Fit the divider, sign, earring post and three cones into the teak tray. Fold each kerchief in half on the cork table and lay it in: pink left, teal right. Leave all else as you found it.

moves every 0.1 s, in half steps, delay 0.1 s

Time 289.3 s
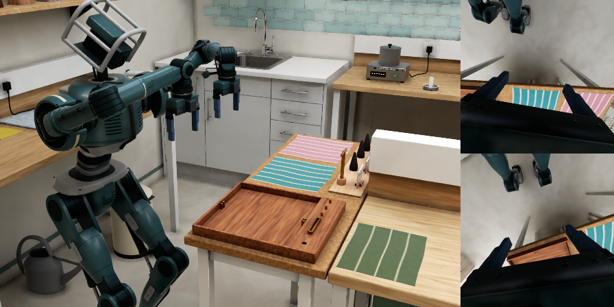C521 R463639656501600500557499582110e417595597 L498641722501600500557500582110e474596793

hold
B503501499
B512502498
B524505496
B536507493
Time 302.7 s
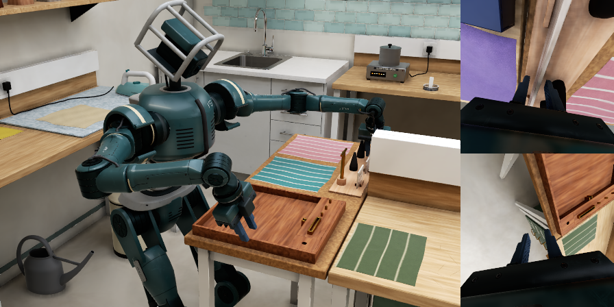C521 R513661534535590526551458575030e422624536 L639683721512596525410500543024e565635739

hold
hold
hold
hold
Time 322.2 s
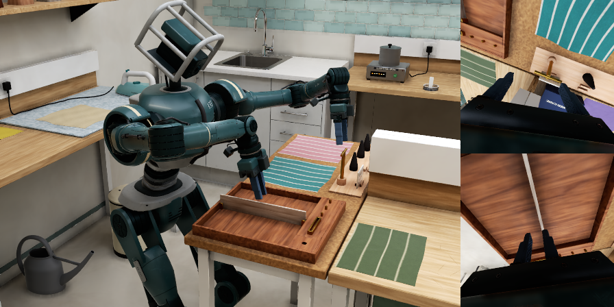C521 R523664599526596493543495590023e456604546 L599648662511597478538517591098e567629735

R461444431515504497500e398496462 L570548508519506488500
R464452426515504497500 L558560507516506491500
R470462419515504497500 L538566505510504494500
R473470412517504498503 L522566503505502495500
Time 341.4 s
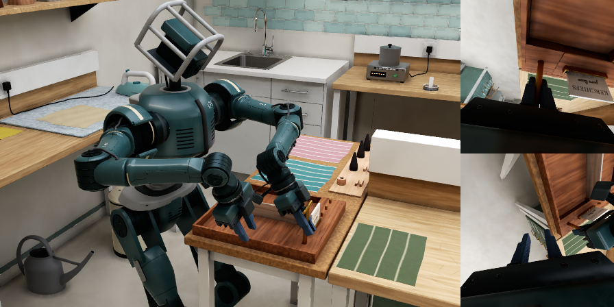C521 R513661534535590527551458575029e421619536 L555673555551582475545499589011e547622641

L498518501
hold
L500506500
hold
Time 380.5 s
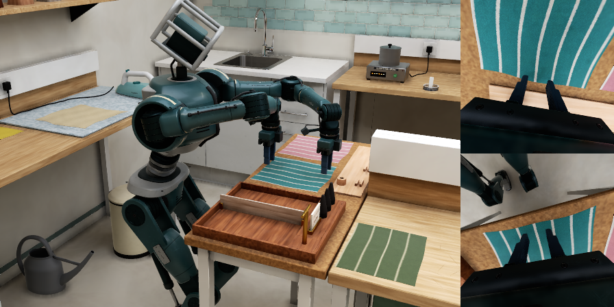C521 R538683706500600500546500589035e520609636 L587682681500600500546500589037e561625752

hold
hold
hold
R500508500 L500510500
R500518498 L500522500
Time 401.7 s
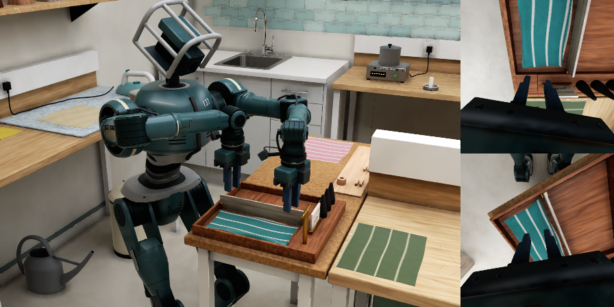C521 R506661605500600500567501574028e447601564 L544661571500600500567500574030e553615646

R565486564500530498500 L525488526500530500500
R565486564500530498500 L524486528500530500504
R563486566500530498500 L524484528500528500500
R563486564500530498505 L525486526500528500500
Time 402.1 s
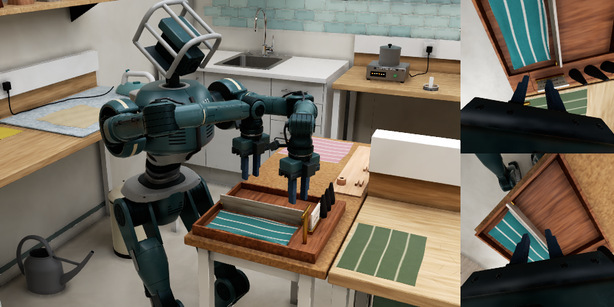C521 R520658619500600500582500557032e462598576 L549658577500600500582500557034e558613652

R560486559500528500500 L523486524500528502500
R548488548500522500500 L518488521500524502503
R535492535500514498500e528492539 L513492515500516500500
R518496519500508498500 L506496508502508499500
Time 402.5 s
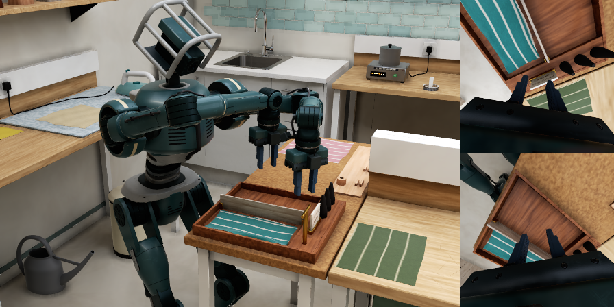C521 R532655631499600500591500541037e472597587 L554655582500600499591501541037e562613656

R506500508
R502500500 L500502500500500500500
hold
hold
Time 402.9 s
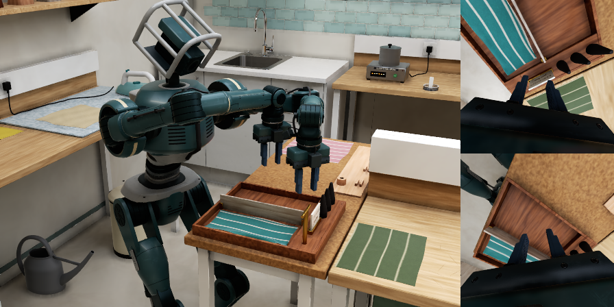C521 R533655633500600500592500538037e473597589 L554655583500600500592500538037e562613656

B500501501
B499504505
B498508510
B498512515
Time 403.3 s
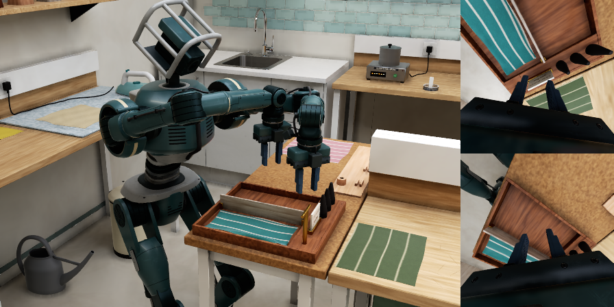C521 R534655634500600500592500539037e475597590 L556655585500600500592500539037e563613659

B497515520
L502500500 B496519524
B495523529
B494526533
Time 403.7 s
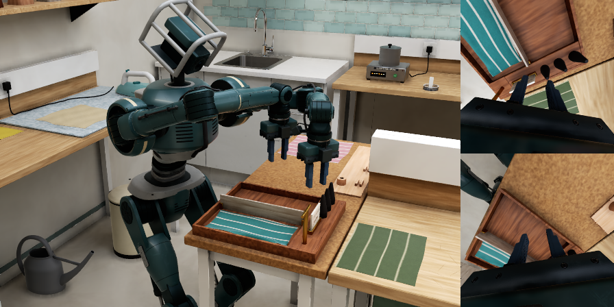C521 R541655646500600500589500545037e486597599 L566655597500600500589500545037e569613674

B494528537
B493531540
B493533542
B492535544
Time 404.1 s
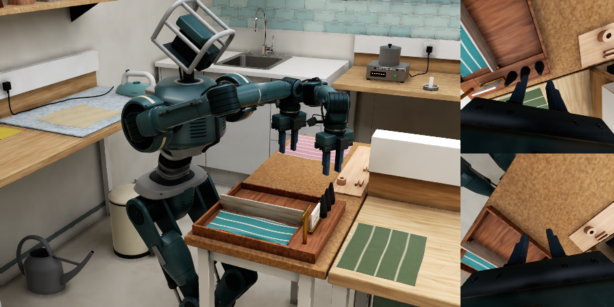C521 R552655667500600500583500555037e503597615 L582655622500600500583500555037e577613699

B492536547
B491537549
B491538549
B491539549
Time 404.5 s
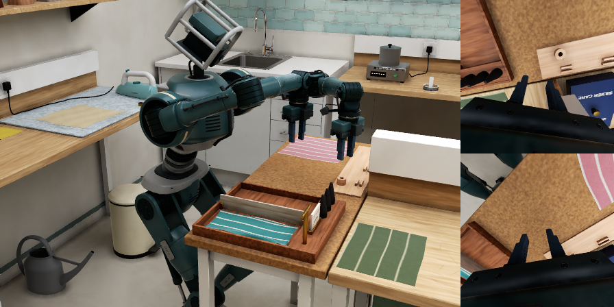C521 R562655695500600500575500567037e521597636 L598655655500600500575500567037e582613731

B491538548
B491537548
B492535546
B493534544
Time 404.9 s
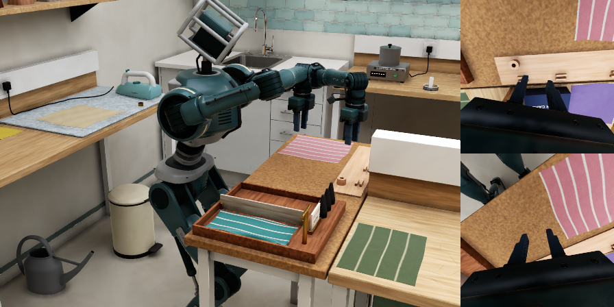C521 R568655725500600500564500577037e536597661 L609655691500600500564500577037e582613763

B493532542
B493530539
B494528536
B495525532
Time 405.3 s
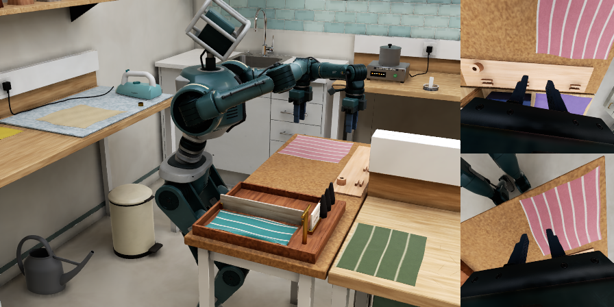C521 R569655751500600500554500584037e545597682 L615655722500600500554500584037e579613789

B495521527
B496518523
B497514518
B498510513
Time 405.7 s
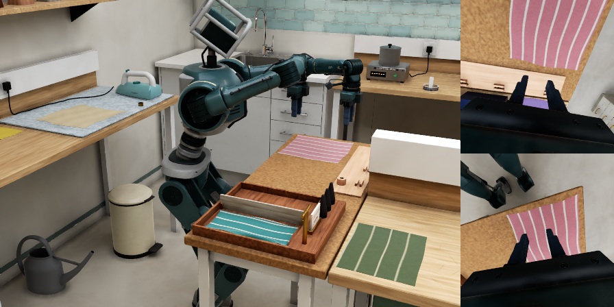C521 R568655767500600500547500588037e550596696 L616655742500600500547500588037e576613805

B499506508
hold
hold
hold
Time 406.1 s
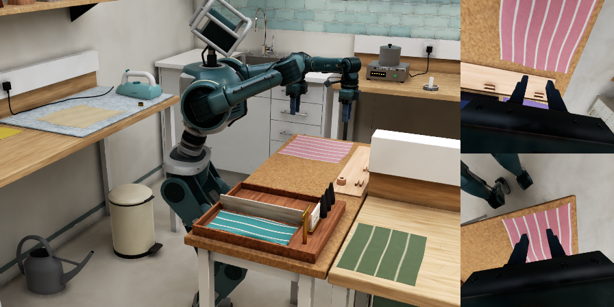C521 R568655771500600500545500589037e550597698 L616655747500600500545500589037e575613808

R500514500 L500514500
R498532500 L500532500
R499558498 L502558499
R500576498 L503576497
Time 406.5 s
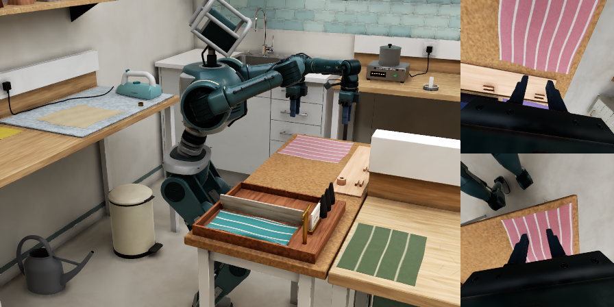C521 R568660771500600500545500589037e552600698 L616659747500600500545500589037e575616808

R499586498 L501588496
R499582498 L500584498
R499564498500498500500 L500564498
R500542500 L500542498
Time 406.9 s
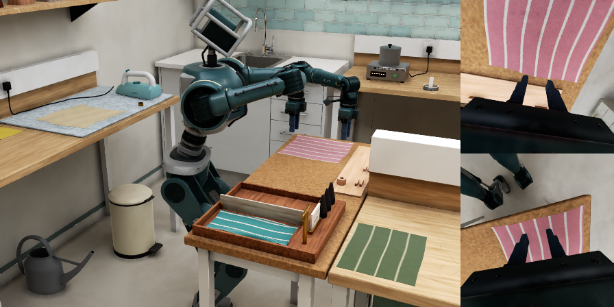C521 R568678770500600500545500589037e554608698 L617677746500600500545500589037e576624809

R500520500 L500518498
R500506500
hold
hold
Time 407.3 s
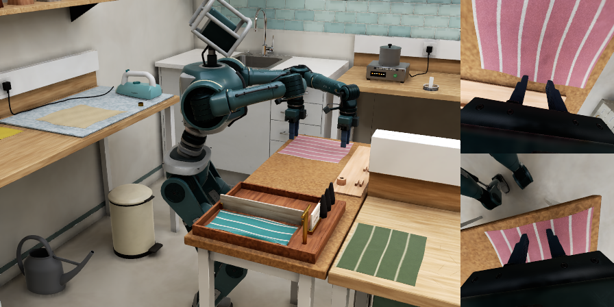C521 R568682770500600500545500589037e554609699 L617681746500600500545500589037e576626808

L500500500
hold
L500500500500498500500
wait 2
R500510500 L500512500
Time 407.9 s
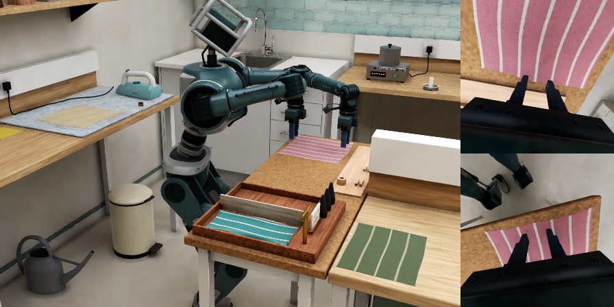C521 R568681770500600500545500589037e554609699 L617681746500600500545500590037e576626808

R500522500 L498524500
R500532500 L498532500
R500534500 L500532502
R500526500 L500526502
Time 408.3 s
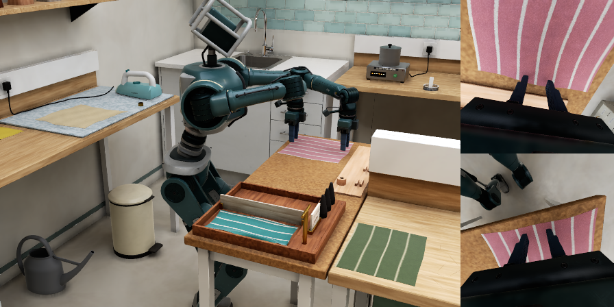C521 R568686770500600500545500589037e555612699 L617686746500600500545500590037e576629808

R500516500500500500491 L500516500500500500491
hold
R500504498500500500490 L502506499500500500490
R501504496498500500490 L502506499500500500490
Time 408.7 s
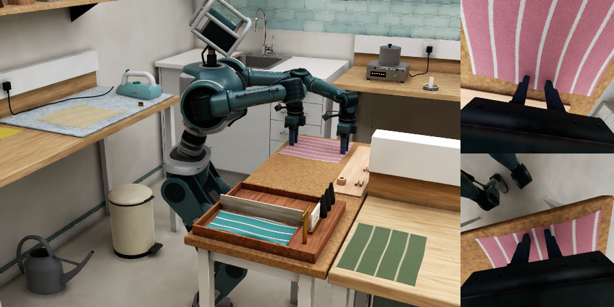C521 R568689771500600501545499589024e555613699 L617689746500600500545500590027e576629808

R503504497498500500490 L502504499500500500490
R503504497500500502491 L502504499500500500491
R503504497500500502493 L504504499500500500492
R503504495498500500495 L504504499500500500495
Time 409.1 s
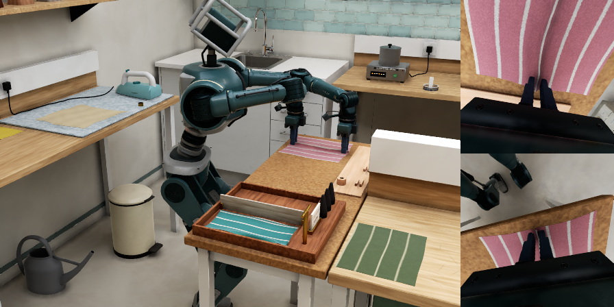C521 R568689770500600501545500589005e555614699 L617689745501600500545500589008e576629808

R505504497
hold
hold
R502498499 L502498500
R502490499500500500500 L502490500
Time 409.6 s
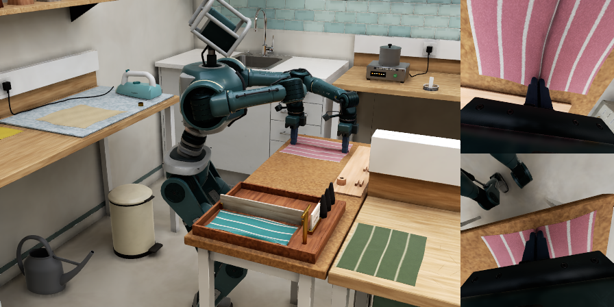C521 R568689770500600500545500590002e555613699 L617689745501600500545500589002e576629808

R502474499 L502474500
R500458500 L500458500
R500442500 L500442500
R500434500e491460496 L502434500
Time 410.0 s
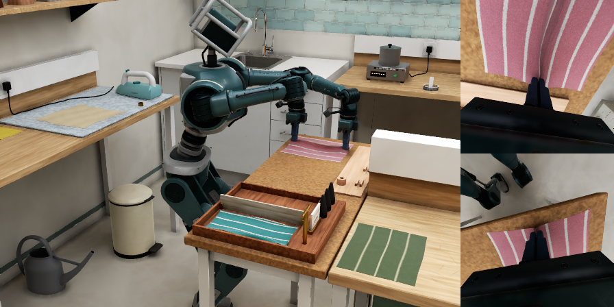C521 R569682770500600500545500589002e554609698 L618682745501600500545500589002e576625808

R500430500 L502428499
R500430500 L500430500
R500434500 L500434500
R500440500 L500442500
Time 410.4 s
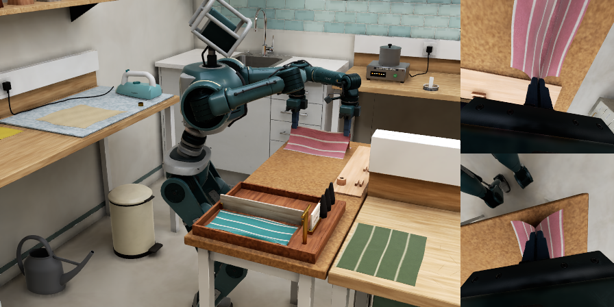C521 R569667770500600500545500590002e552601697 L618667745501600500545500590002e575618807

R500456500 L500456500
R500472500 L500472498
R500486502 L500486498
R500496500 L500496500
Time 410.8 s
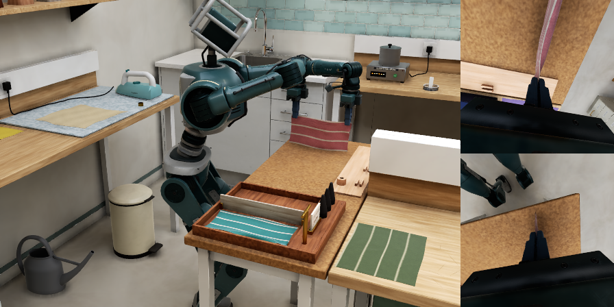C521 R569658770500600500545500589002e551598697 L618658745500600500545500589002e575615806

hold
hold
hold
hold
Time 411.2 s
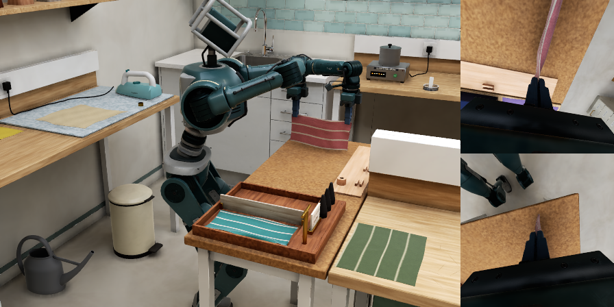C521 R569658770500600500545500589002e551598697 L618658745500600500545500589002e575615806

hold
R500502500
hold
hold
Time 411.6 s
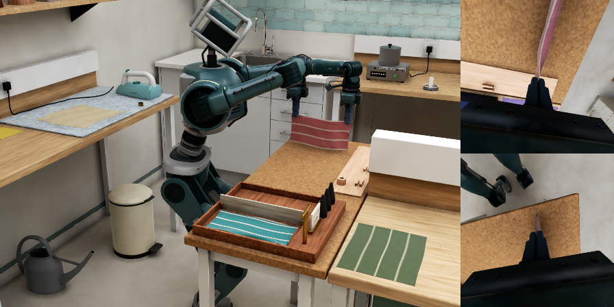C521 R569658770500600500545500589002e551598697 L618658745500600500545500589002e575615806

hold
L499500498
R497504493 L497504493
R493510486 L493510486
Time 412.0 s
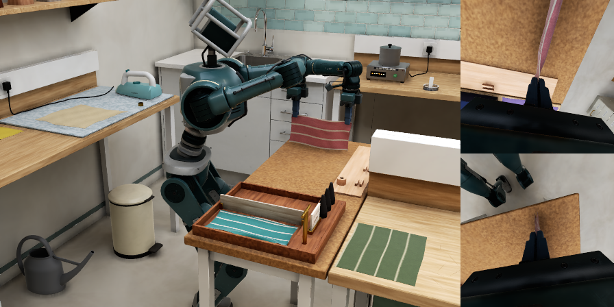C521 R569659770500600500545500590002e551598697 L618658745500600500545500590002e575615806

R487520474 L487520474
R484528463 L482528465
R479536458 L479538458
R477542456 L478544454
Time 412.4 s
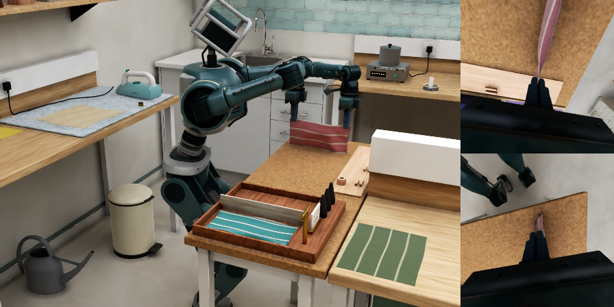C521 R566663764500600500545500590002e552600689 L615663739501600500545500589002e575617802

R478548454 L478548454
R478550454 L477550456
R477550456e498510463 L477550456
R477550456 L477550456
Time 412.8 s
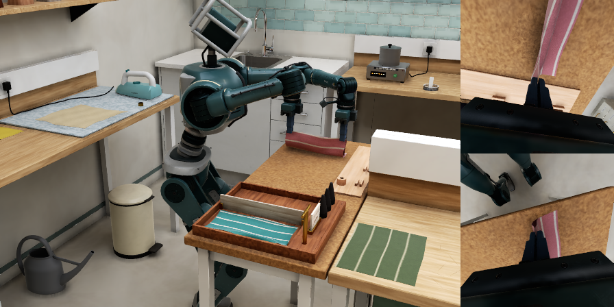C521 R561674754500600500545500590002e552603680 L610674729500600500545500590002e575623795

R479544458 L480546461
R480540462 L482542463
R485534468 L483534467
R486528472 L486526472
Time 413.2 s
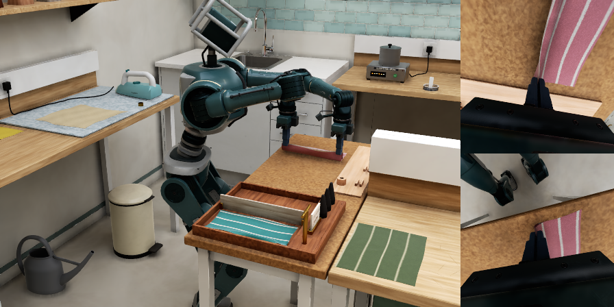C521 R556683745500600500544500590002e551606673 L605683721500600500545500589002e574627788

R490520479 L490520481
R494514488500500500507 L493514488500500500507
R497506493 L497506493
hold
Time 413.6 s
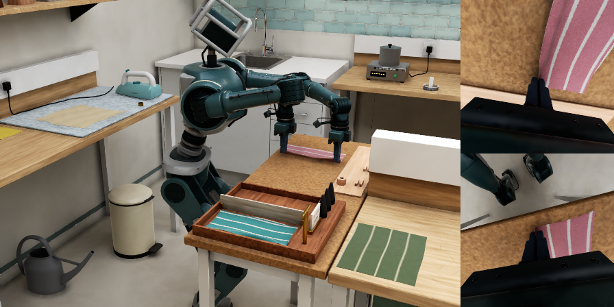C521 R554688741500600500544500590008e551607671 L603687717500600500545500590008e573629785

hold
R500498500500500500515 L500498500500500500515
R499498498 L499498498
R499496498500500500513 L499496498500500500513
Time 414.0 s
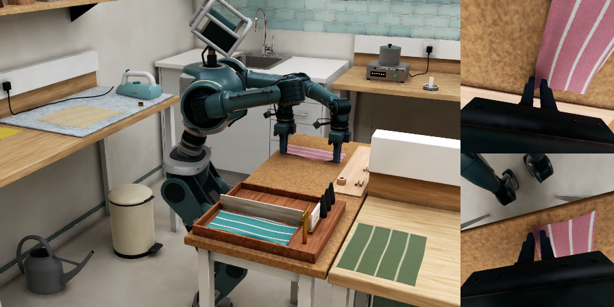C521 R554687741500600500545500590021e551607670 L603687716500600500544500590021e573629785

R499488498 L499488498
R498480500 L500478498
R500476500 L500474498
R500476500 L498476500
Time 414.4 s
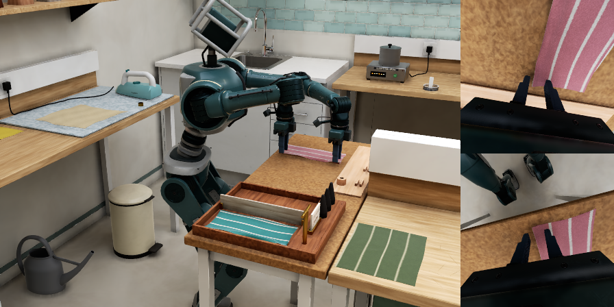C521 R554684741500600500545500589030e550605669 L603684716501600500544500590030e573627785

R500484500 L498484500
L500494500
hold
hold
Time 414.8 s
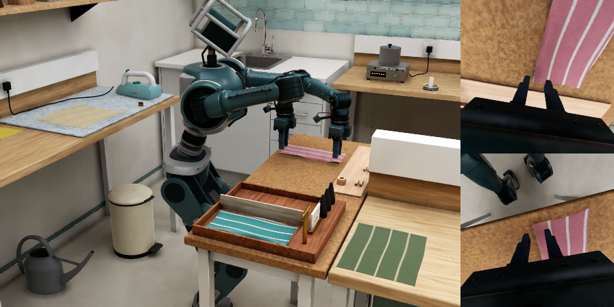C521 R554682741500600500545500590030e550604669 L603681716500600500545500590030e573626785

R500510500502500499500 L500510500504500499500
R500520498507500497500 L500520498507500497500
R499528496509500496500 L499530498509500496500
R499532498512500494500 L499532498510500494500
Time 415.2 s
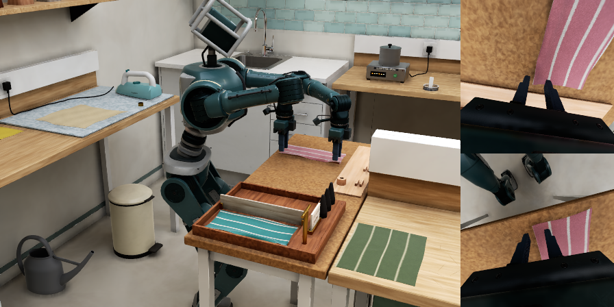C521 R554685740502600504545495589030e550606667 L603685716502600505544495589030e572627782

R498524500 L499524498507500496500
R500514500502500499492 L500516500504500499492
R503506505 L503506505
R504502507500500500488 L504502507500500500486
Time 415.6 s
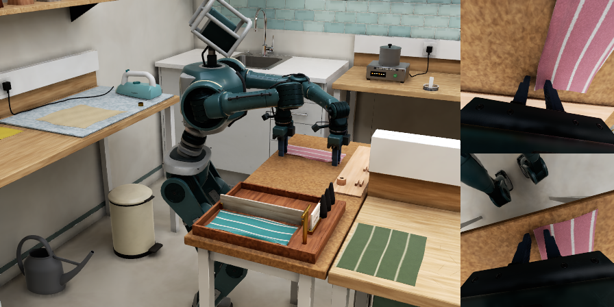C521 R554689740504600507544492589022e550609666 L603688715504600508545491589022e572628780

R504500509e502494509 L506502510
R504500507500500500493 L504500509500500500492
R504500507 L504500509500500500492
R504500507500500500495 L504500507
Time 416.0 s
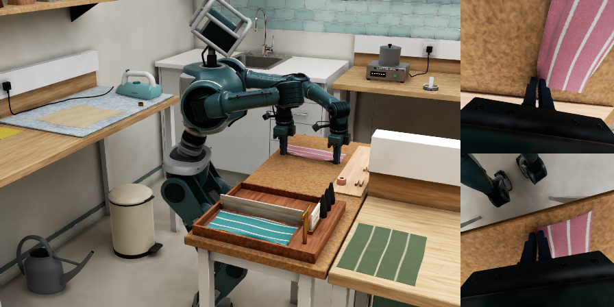C521 R555689742504600508544492589005e550608668 L604689717504600508544491589004e572628782

R504500509 L504500507500500500495
R502500509 L504500507
L503500505
hold
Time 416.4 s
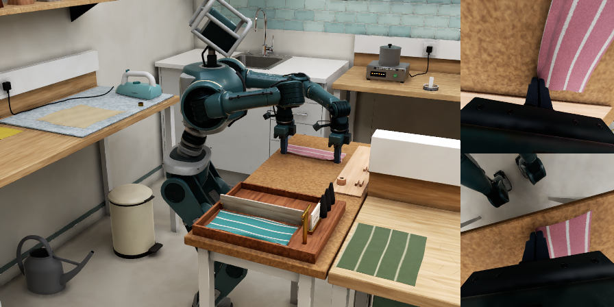C521 R555689743504600507544492589002e551608669 L605689719504600508544491589002e573628783

hold
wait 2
R502492500 L500492500
R502482500 L500482500
R500462500 L500462500
